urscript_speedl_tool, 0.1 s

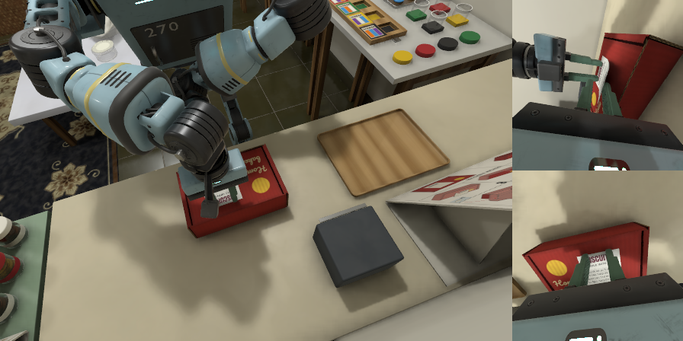R -105 490 246, 1 100 0, -94 0 -33, 30. L -133 474 328, 31 26 -91, -8 97 24, 18. Base. Camera 568, -6 84 54, 100 8 0

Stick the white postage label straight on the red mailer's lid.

speedl(in_tool([-0.002, -0.002, 0.006, -0.02, 0.02, 0.02]), a=5) # right
rq_move(185) # right
speedl(in_tool([-0.002, 0.014, -0.057, 0.00, 0.00, 0.00]), a=5) # left
rq_move(213) # left
set_base([0.000, 0.000, 0.00])
